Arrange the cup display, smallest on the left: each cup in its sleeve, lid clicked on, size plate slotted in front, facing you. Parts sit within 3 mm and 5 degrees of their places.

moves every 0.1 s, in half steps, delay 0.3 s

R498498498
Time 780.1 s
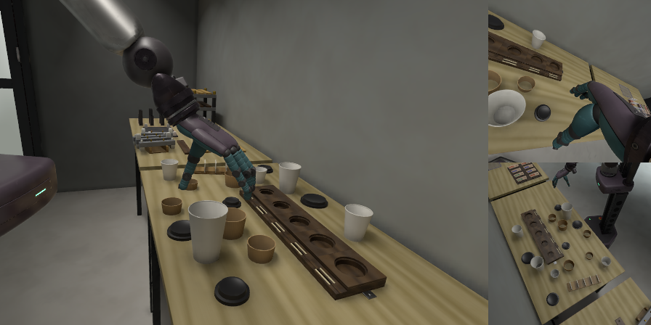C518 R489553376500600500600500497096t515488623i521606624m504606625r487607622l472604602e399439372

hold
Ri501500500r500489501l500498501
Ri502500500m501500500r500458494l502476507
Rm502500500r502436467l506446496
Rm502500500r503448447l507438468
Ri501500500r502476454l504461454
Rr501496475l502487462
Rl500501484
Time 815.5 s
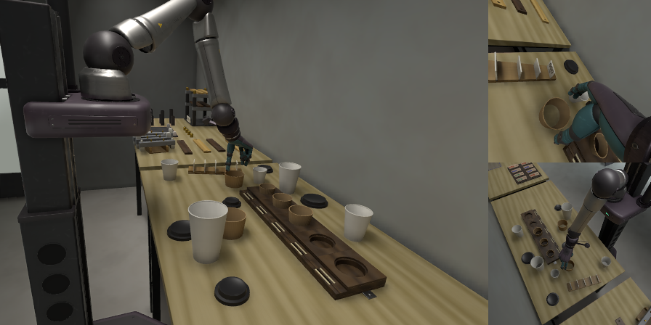C518 R498591524500600499560501580088t515495624i524598625m507598625r490540566l479539560e459456507

hold
hold
hold
hold
hold
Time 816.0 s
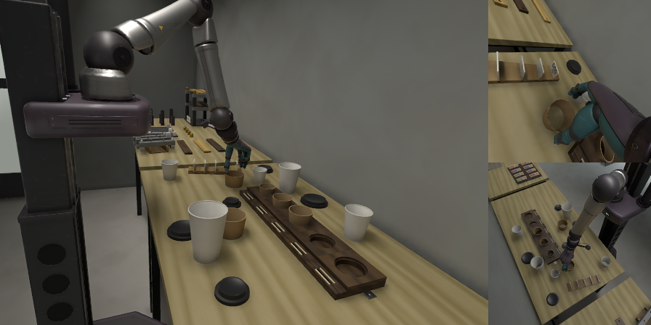C518 R498594525500600500560500580088t515495624i524598625m507598625r490540566l479539560e459459509

R499498496
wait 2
R499506496t500503501i500499500m500499500
R499514496t500508501i500497501m500496500r500500498l500500498
R499524496t500502500i500499500m500499500r499500500l500500499
R497530496t500504500i500498500m500498500r500500498l500500498
R497528496t500501499i500492499m500495500r500500501l500500501
R498524498i500497500m500495500
R500516498t500502500i500496500m500495500e502520510
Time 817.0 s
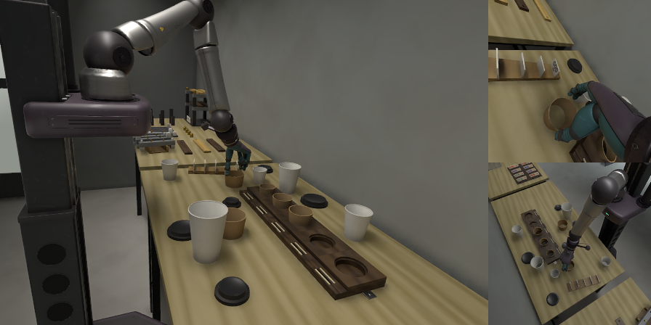C518 R498596524500600500560500580081t515500625i524596626m506596625r490540565l479539558e460460510

R500512498t500501500i500499500m500499500e499514508
Rt500506501i500496500m500498500r500501499l500500499e499508504
R500500498t500507501i500496500m500497500r500500497l501500497
R499490496t500507500
R499478494i500496500r500500497
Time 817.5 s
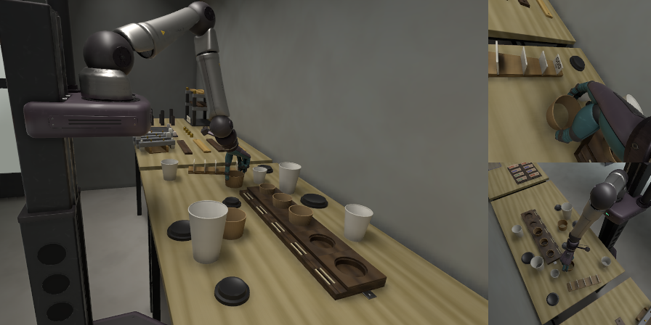C518 R498601524500600500560500580074t515501625i523591626m506591625r490540566l479539559e461465512

R506462483m500497500r500500497l500500498
R515448467t500506500i500495500m500496499l500500498
R529444439500502502500t501507500m500495499r500500497l500501498e523448450
R543444412498502502500e537450436
R552450393e545456426
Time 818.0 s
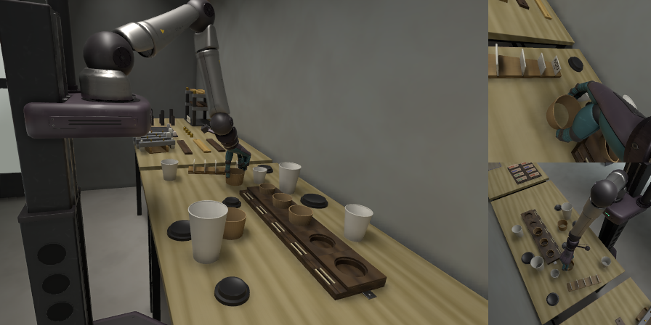C518 R498598523500600500560500580071t515504624i524589625m506590625r490540562l479539556e461463510

R557456382498502502500i499495500m500497500r500501498l500501498e551464421
R558462378i499496500e550472419
R560466378498502502500t500505500i500497500m500498500l500501499e547476420
R562468377t500503500i500498500m500499500r499501501l500500501e543482423
R562470375498502502500t500502500r499501502l500499502
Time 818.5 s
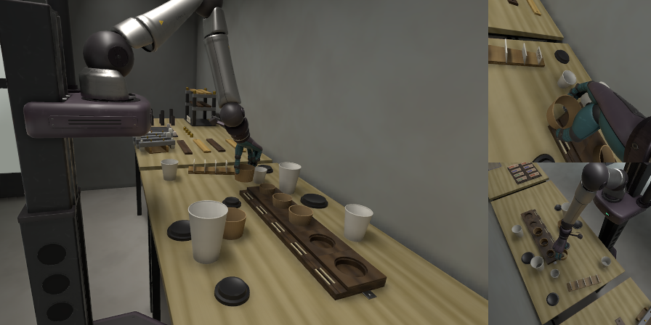C518 R508587505499600499561501579069t515504624i524588625m507588625r490541559l479541553e468453498

R564472375498502502500i500499500r500500503l501499503
R566476375496502503500t500502500m500500501r500500503
R566480377t500501500r500499503l501500502
R566484377496504501500l500500502
R568486378e541526447
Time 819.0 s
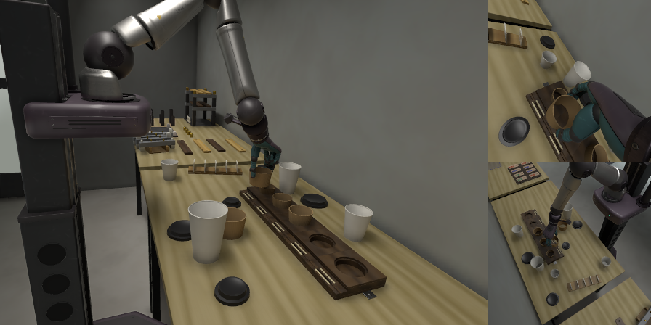C518 R521581480498600498562503579069t515504624i524588625m507588625r490541560l479540555e477450482

R568490378498504502500m500499499r500500501
R571496380498502502500t500502500
R571502380498502502500t500503500
R573510382498502500500
R575516383496502501500
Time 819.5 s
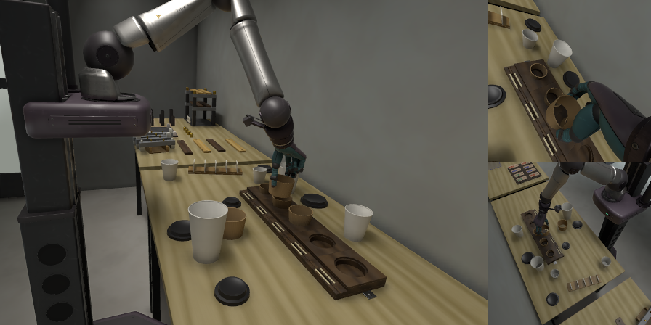C518 R535578455496600496563505577070t515503624i524588625m507589625r490541563l478540557e485453469

R574528390t500502500
R571540398498502500500
R562550414498502500500
R549556436r500500501l500499501
R530550461t500501500i500499500
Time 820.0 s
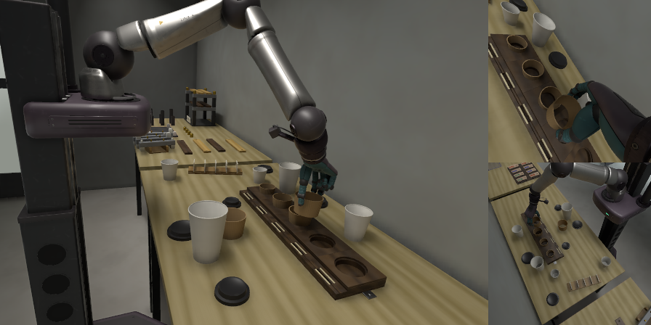C518 R551582431495600494564508576070t515503624i524589625m507589625r490541563l478540557e494464457

R513540482
R503524495
R498512500
hold
R498500500
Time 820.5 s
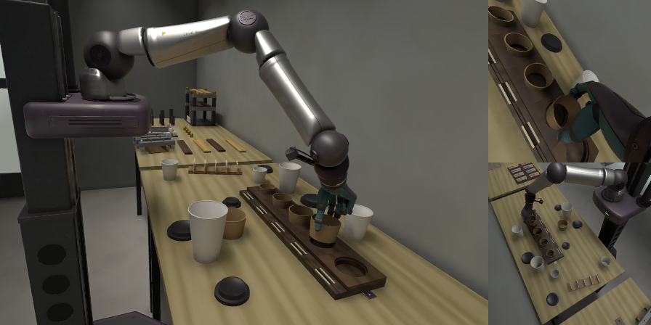C518 R559592420494600494565508576071t515503624i524588625m507589625r490541564l478539558e500479447

hold
hold
hold
hold
R496498503
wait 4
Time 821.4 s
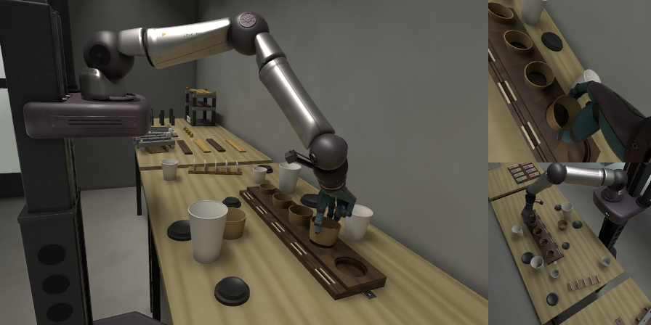C518 R559593421495600494565508576071t515502624i524589625m507589625r490541564l478539558e500480446

R498502502
R500508502502500498500
R501510504
R500508502
R501502504
R501500504
R501500504504500497500
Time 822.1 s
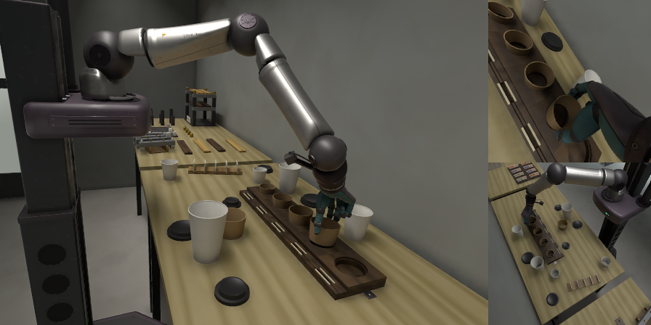C518 R559594421495600495565507576071t515502624i524589625m507589625r490541564l478539558e500481446

R498502500505500495500
R493504495509500493500
R493506493509500491500
R493506495507500493500t500501500i500500501
R493504497t500499500i500501500m500501500
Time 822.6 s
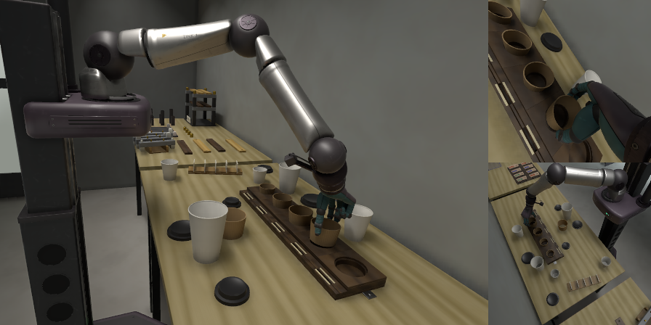C518 R560595422497600496565505576071t515502624i524588625m507589625r490541564l478539558e500482445

Rt500496500i500503500m500504500
Rt500494500i500505499m500506500
Rt500490500i500510500m500511500r500500501l500500501
Rt500493500
Ri500507500r500500501l501500501
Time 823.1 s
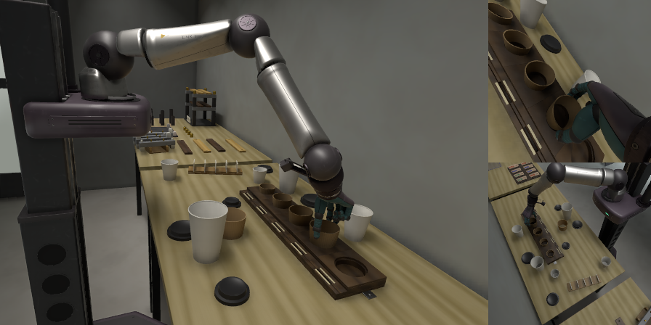C518 R559596421501600500565500576074t515501624i524590625m507590625r490541564l478539558e500482442

Rr500500501
R498492500t500501500i500501500
R498482500
R496466501
R494450501
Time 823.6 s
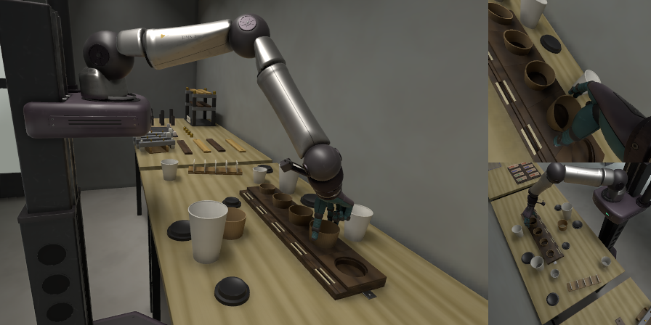C518 R559596421501600500565500576094t515492624i524601625m507601625r490540566l479539559e500482442

R476442504t500498500i500502500m500502500
R449444510
R416454517
R389466525500498500500
R369480530
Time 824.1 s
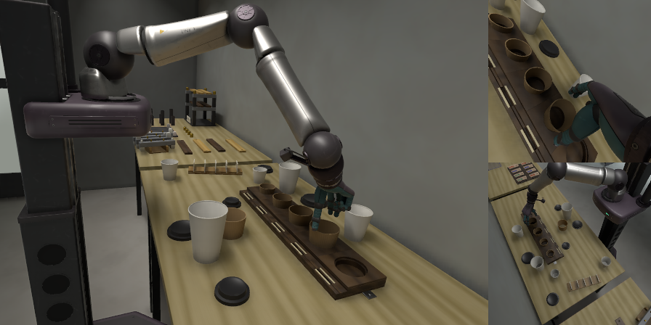C518 R557588421501600500565499576095t515492624i524603625m507602625r490540566l479539559e499477444

R357492534500496502500
R354502534
R353508532
R355514532500498502500
R359520532
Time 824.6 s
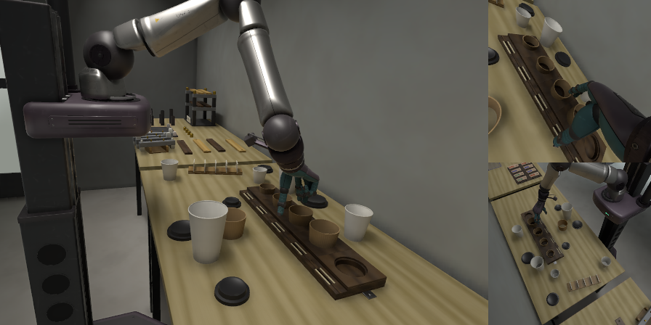C518 R536583426501600500564499577096t515491624i524603625m507603625r490540566l479539559e494462448

R373522527500498502500
R392526521
R421528514
R453528507
R478524503
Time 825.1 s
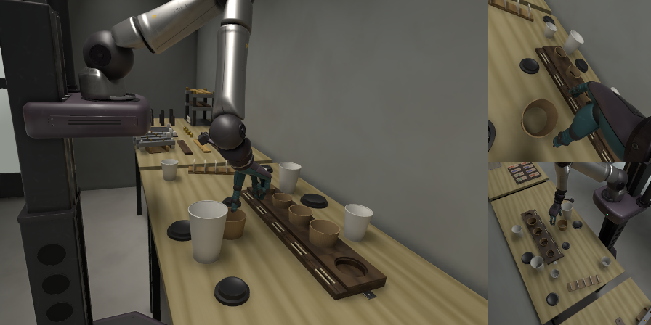C518 R508586433501600500563500578096t515491624i524603625m507603625r490540566l479539559e491456449

R490516502
R498508500
hold
hold
R498500498
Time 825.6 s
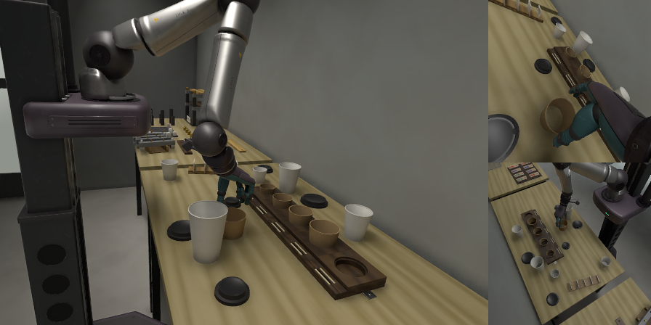C518 R497591435500600500563500578096t515491624i524603625m507603625r490540566l479539559e493461447

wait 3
R498508500t500501500i500498500m500499500
R496516501
R496526501
R498530500t500507500i500495500m500494500
R498528500i500494500
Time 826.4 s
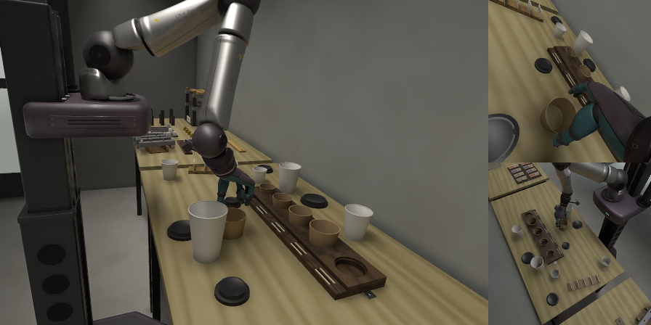C518 R497592435500600500563500578095t515491624i524602625m507602625r490540566l479539559e493461447

R498524500t500507500m500494500
R498516500t500505500i500495500m500494500
R498512498t500505501i500498501m500498501
Rt500509501i500497500m500497500r500500497l500501498
hold
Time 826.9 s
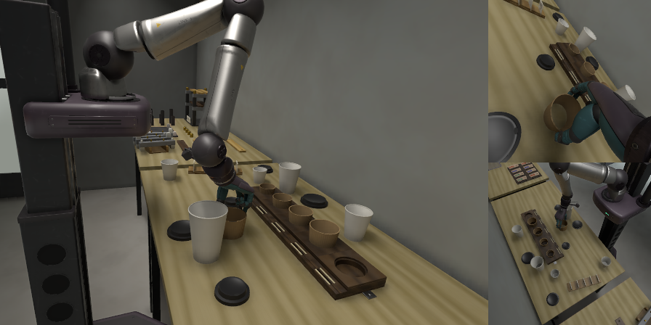C518 R497598435500600500563500578082t515499624i524595625m507596625r490540566l479539559e496467445

R500494500t500509501i500496500m500496500r500500497l501500497
R502482498i499495501m500495501r500500497l501500498e493488509
R513468490l500500498
R525458480m500495500r500500497l500500498
R549454462498498502500
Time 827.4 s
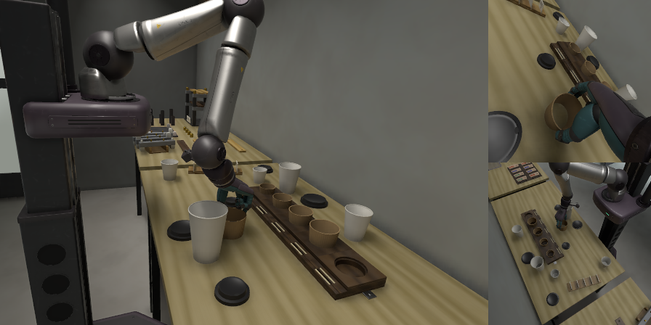C518 R497598435500600500563500578078t515501624i524594625m507594625r490540563l479540557e496468445

R570456445i500496500r500501497l500501498
R590462430496500503500
R599466422494500503500
R605472419494500503500
R607478421494500503500r500501499l500501499
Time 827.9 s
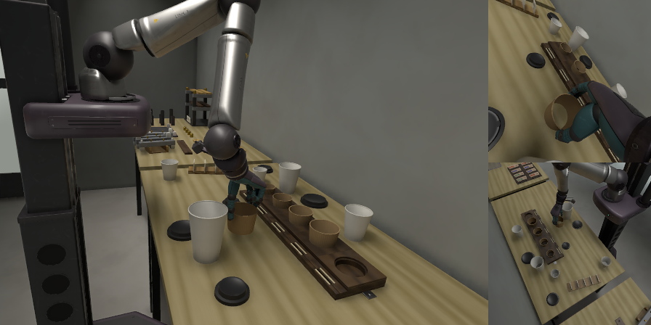C518 R506590428499600499562501578076t515502625i523593626m507593625r490541559l479540554e493462446

R610484425494500503500
R612488426
R615490432496500503500
R618494438
R621498443
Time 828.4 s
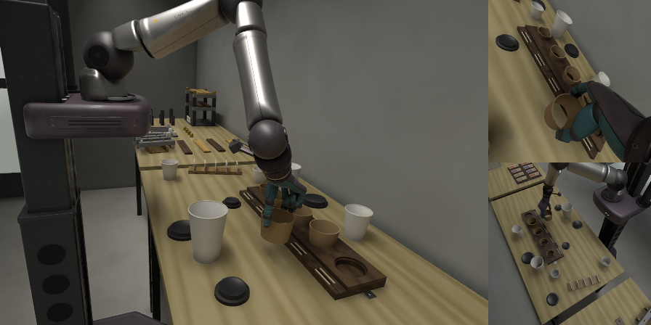C518 R528586412496600496562506578075t515502625i524592625m507593625r490542557l478542552e494464442

R622504449
R619508458
R608510467
R588512481
R563514490
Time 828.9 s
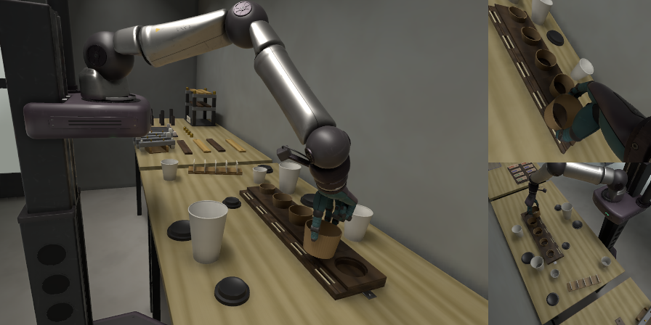C518 R550585400495600495562507578075t515502625i524592625m507593625r490542557l478542552e498477435

R538516496
R518518499
hold
R498508500
R498502500
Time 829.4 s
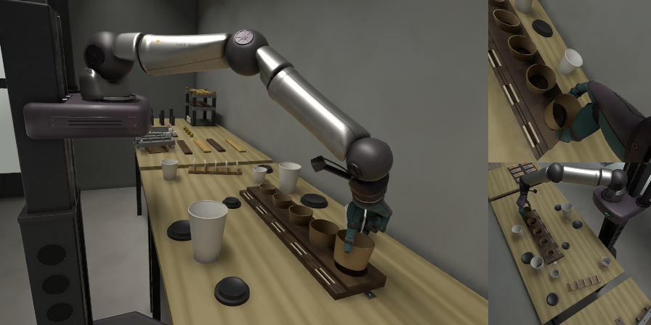C518 R568589396495600495562508578075t515502625i524592625m507593625r490542557l478542552e500492427

hold
hold
hold
R496502503497500496500
R494504503495500497500
R496506503495500497500
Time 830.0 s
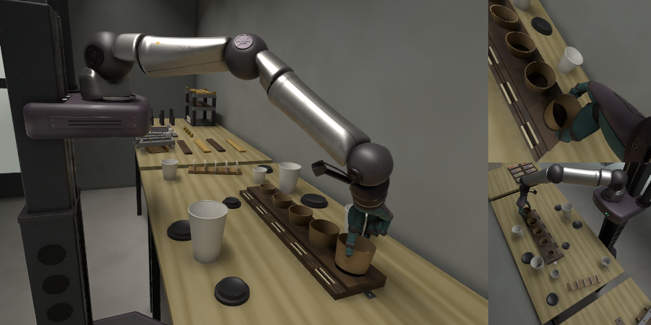C518 R569590395495600495562507578075t515502625i524592625m507593625r490542557l478542552e500494426

R498504502
R501502504
R501500506
R499500504502500498500
R496500501505500495500
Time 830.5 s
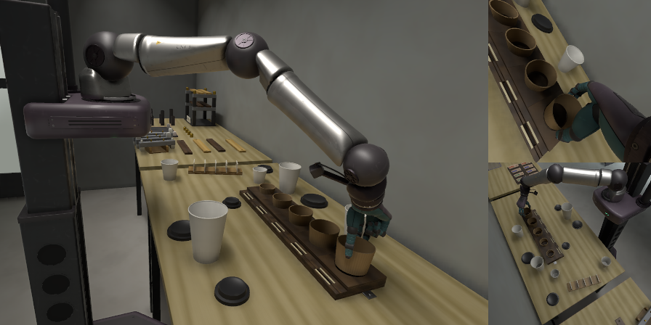C518 R569592395497600492562508578075t515502625i524592625m507593625r490542557l478542552e500494427

R493504497507500493500
R491504493509500493500t501505500i500498500m499498500
R493506493t500502500i500499500m500499500
R493504495t500499500i500501500m500501500
R496502499502500498500t500497500i500503500m500503500
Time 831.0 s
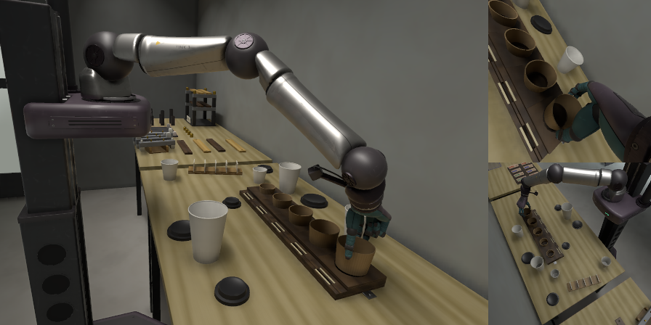C518 R569592396499600495563504578075t515503625i524592625m507593625r490542557l478542552e500494426

Rt500495500i500505500m500505500
Rt500487498i500512499m500512500r500499504l500499502
Rt500489499i500510499m500510500l501498505
Rl500499504
Rr500500502l500500503
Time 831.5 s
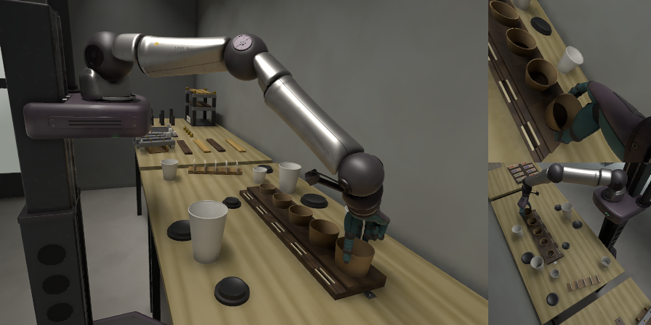C518 R568593395501600497563501578081t515499625i524595625m506595625r490542557l478542552e499495424

Rr500500502l500500502
R498490502
R498480502r500500502
R497464505r500500502l500500501
R495450507
R487444522r500500502
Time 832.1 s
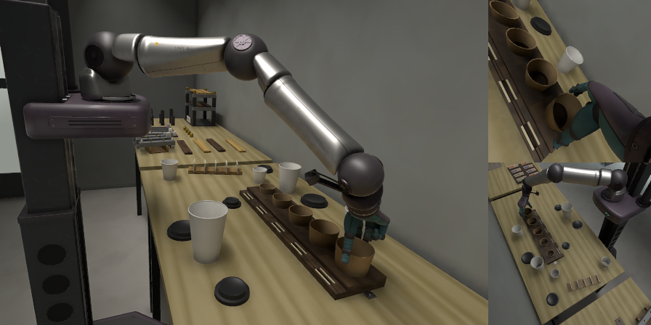C518 R568593395501600498563501578096t515489623i524605624m506605625r490541563l478540558e499495424

R475446546r500499501l501499501
R461456577500498500500t500516501i500485501m500488500r500499501
R449464605
R442472624500496500500t500514501i500487501m500488500
R440476635502496502500t500501500i500501500m500499500
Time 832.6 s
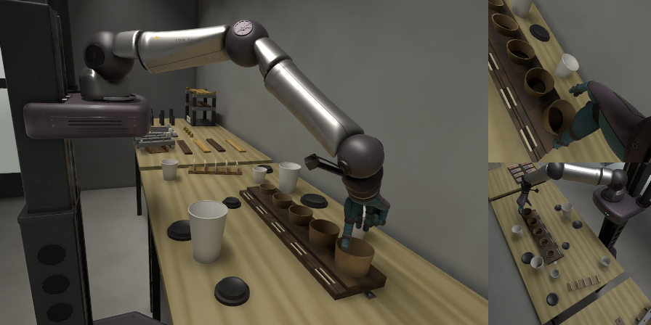C518 R567584398502600497563501578096t515488623i524605624m506605625r490541565l478540559e499486428

R442480638502496502500t500506500i500497500m500495500r500500499l500500499
R444482640502496502500t500502500i500501500m500499500r499500500l500501500
R444484640500494502500t500507500i500498500m500497500r500500499l500500499
R446486640500494502500t500507500i500498500m500497500r500500497l500500497
R448486639t500501500i500501500m500499500r500500501l500499500
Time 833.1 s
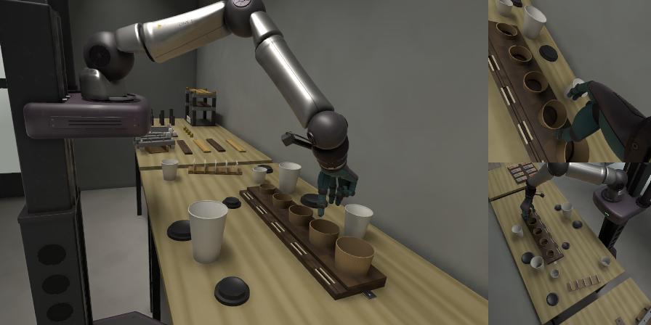C518 R557579422502600498561501579074t515504625i524592626m506593625r490540566l479539559e496469447

R451488641502496500500t500503500i500498500m500496500r500500499l500500499
R453490643502494500500t500494500m500499500r500500502l500500502
R453494643
R455496642500494502500
R455498642500496502500
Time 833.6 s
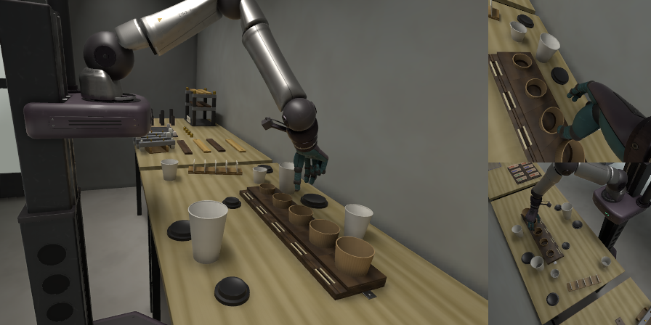C518 R546576451501600498559500581064t515510625i524590626m506589625r490540565l479539558e489457464

R457502644500494502500
R457506642
R459510642502494500500
R461512642
R463518641502496500500
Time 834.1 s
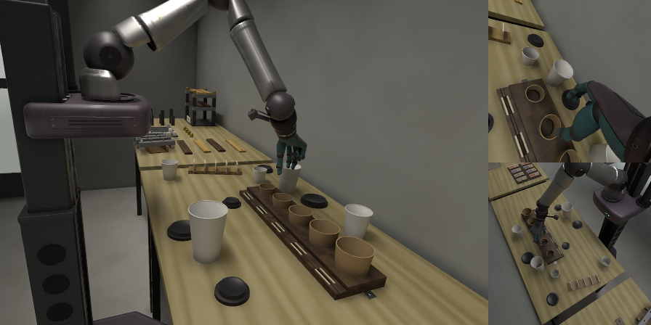C518 R537575481501600499555501583067t515505625i524588626m506588625r490540566l478539559e480451478

R463524641502496500500
R463530639e475528562
R464538635500496500500e477536564
R466544623500496502500e481544562
R473546603
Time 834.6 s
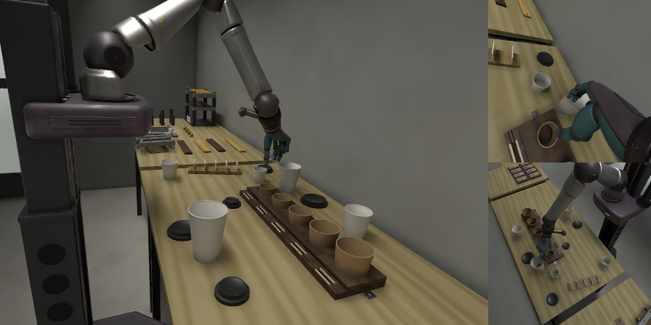C518 R530579510500600499553500585067t515505625i524588626m506588625r490540566l478539559e473451490

R481544574502498500500
R488538542
R493528519
R497516505
R500508500
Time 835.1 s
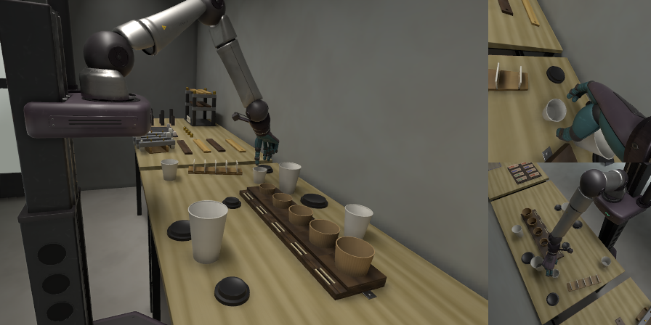C518 R524587535500600499551501586067t515505625i524588626m506588625r490540566l478539559e469459501

hold
R499500496
hold
hold
hold
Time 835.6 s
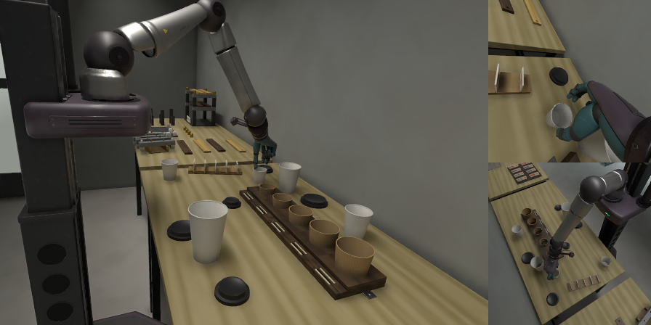C518 R523592537500600500550500586067t515505625i524588626m506588625r490540566l478539559e470463503

hold
hold
R499498496
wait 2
R499506494t500502500m500499500
R499514494t500506500i500498500m500496500r500501498l501500498
R499524494t500501500i500501500m500499500r499500500l501500500
R499528496t500505500i500498500m500497500r500500499l500500499
R500528498i500492500m500495500r500500501l500500501
R500522498r500500501l500500501
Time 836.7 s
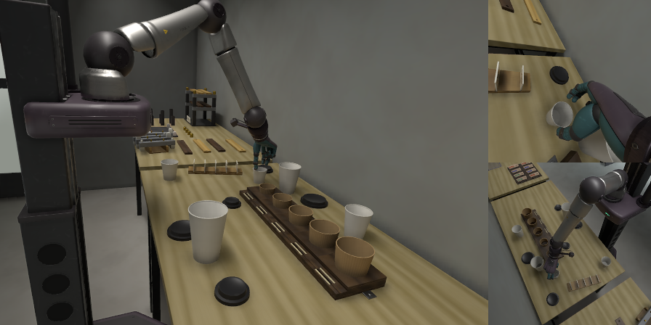C518 R523593537500600500551500586063t515508625i524587626m506586625r490540565l479539558e470464503

R500516498t500503500i500497500m500495500
R500510498t500499500i500500499m500499500
Rt500504499i500498499m500498499r500500499l500500499
R497500496t500507499i500496499m500497499r500500497l501500497
R497490496i500496500
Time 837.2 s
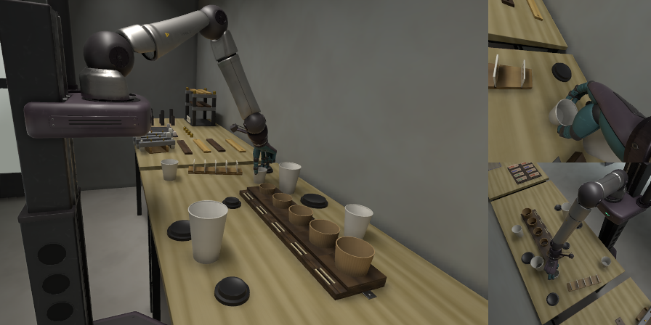C518 R524598537500600500550500586054t515512625i524581626m506580626r490540566l479539559e472468504

R499478494t500507500i500495500m500496500r500500497
R506462483r500500497l501500497
R511450464m500496500
R514440435500498498500t501507499r500500497
R512438405498496498500t501506499l500501498e502446459
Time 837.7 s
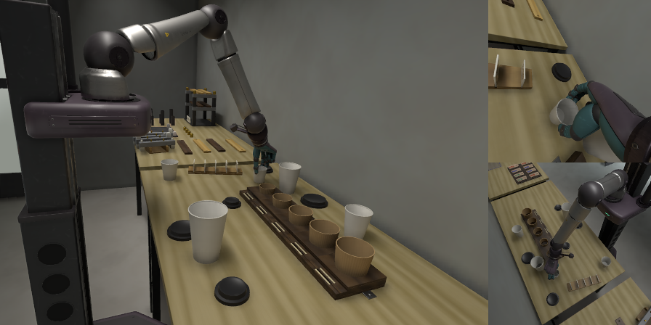C518 R523598536500600500550500586050t515514624i524579625m506579625r490540563l479539557e472468504

R509440385497494496500t501505500i499497500r500501498l500501499
R503448374497494496500t500503500i499498500m500498500r500502499
R501460372497492494500m500499500r500501501l500500501
R501472376497492494500t500502500i500499500l500500502
R504490396497494494500r500500502l500500502
